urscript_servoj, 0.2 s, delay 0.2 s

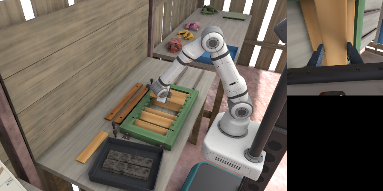R joints -21 25 123 -52 60 54, 476 -5 888, 6 -71 -70, 7 -70 71, 51. Torso joints 426. Base. Camera 13 1078 1733, 41 -70 -58, -86 -52 2
servoj([-0.3635, 0.4444, 2.1501, -0.9104, 1.0514, 0.9462])
rq_move(137)
set_torso([0.426])
set_base([0.000, 0.000, 0.0000])

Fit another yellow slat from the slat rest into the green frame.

servoj([-0.3616, 0.4518, 2.1506, -0.9106, 1.0411, 0.9511])
rq_move(169)
